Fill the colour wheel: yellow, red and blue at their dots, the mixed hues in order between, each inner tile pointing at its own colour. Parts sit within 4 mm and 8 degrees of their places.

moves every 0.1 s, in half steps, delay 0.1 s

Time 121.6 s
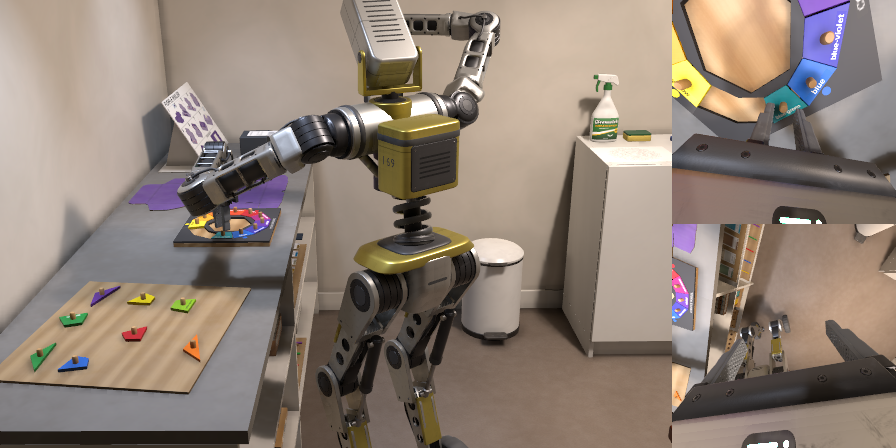C520 R528606817500600500583500556110e597556795 L411681755500600500569500427028e411633683

L470488449498494502500
L458494428498492502500
L450498411498492502500
L445500401498492502500
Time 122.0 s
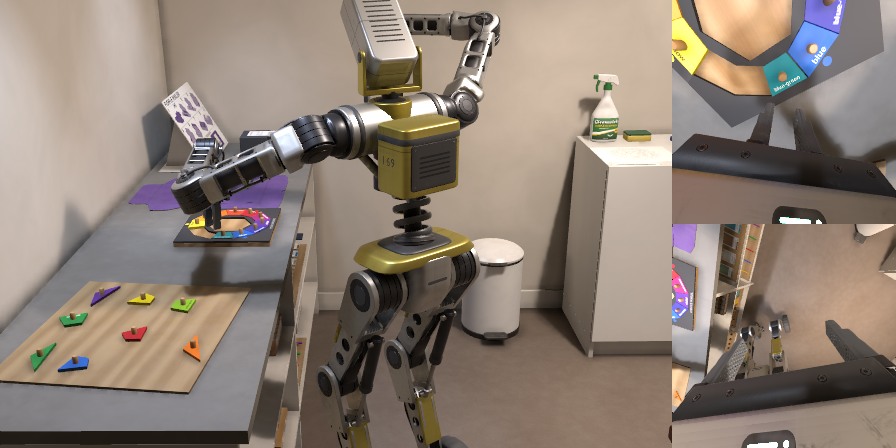C520 R528606817500600500583500556110e597556795 L405677744499600499572500431028e410628673

L441500396498492502500
L439500396498492502500
L439500396498492500500
L439500394498492500500
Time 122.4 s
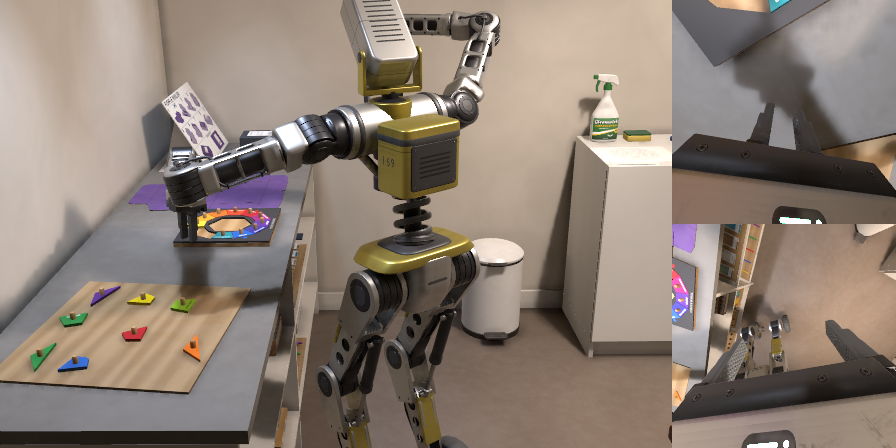C520 R528606817500600500583500556110e597556795 L392677721498600497576500435028e411616653

L439500394498492502500
L441500394498492502500
L441500396498492502500
L439500396498492502500
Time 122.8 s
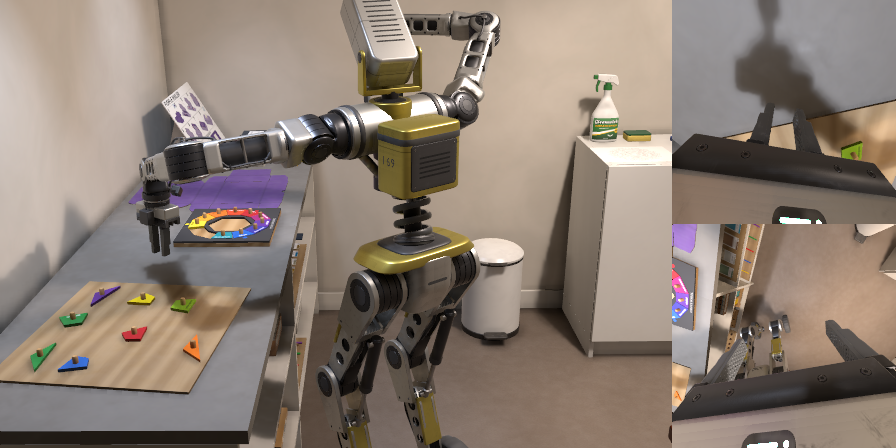C520 R528606817500600500583500556110e597556795 L378677698497600496580500440028e415599641

L439500394498492502500
L441500394498492502500
L441500394498492502500
L439502394496492502500
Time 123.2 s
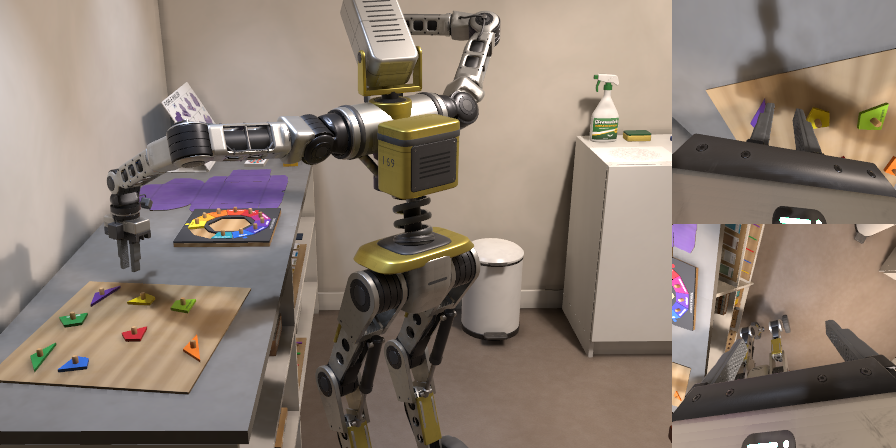C520 R528606817500600500583500556110e597556795 L365677674497600494583500445028e418590638

L441504396496492502500
L445508403498494502500
L448512409498494502500
L457516422498494502500
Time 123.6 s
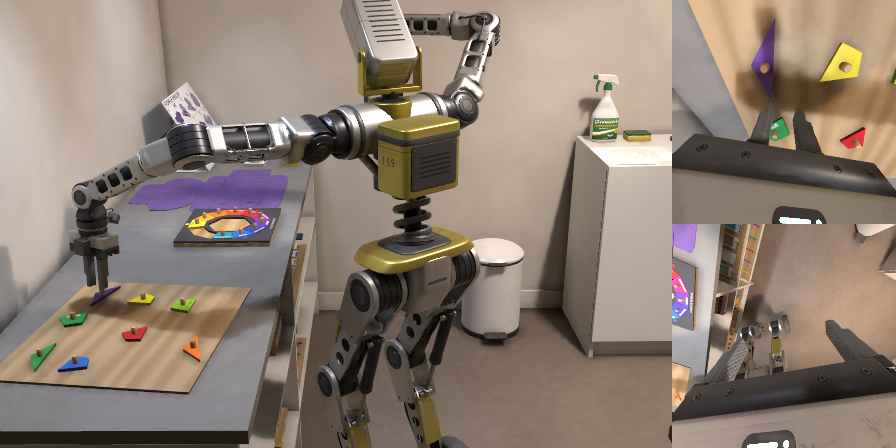C520 R528606817500600500583500556110e597556795 L352678651496600493587500450028e417593638

L465518439498494502500
L476516460
L486514479
L493510491
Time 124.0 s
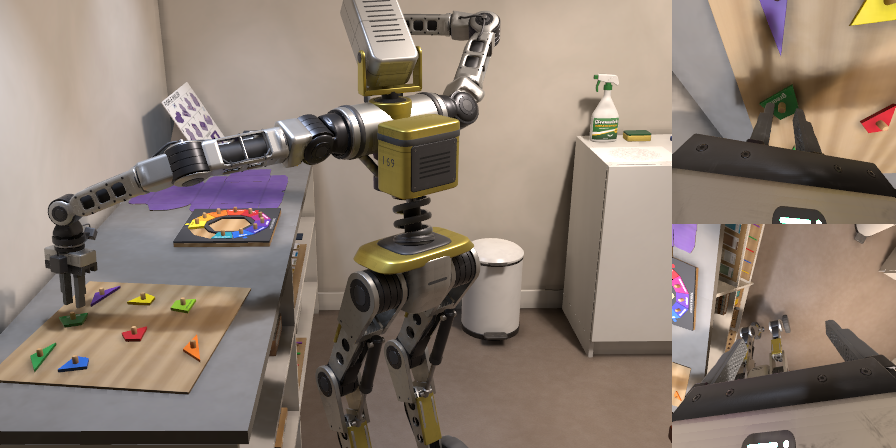C520 R528606817500600500583500556110e597556795 L344681638496600491588500453028e415603642

L498504496
hold
hold
hold
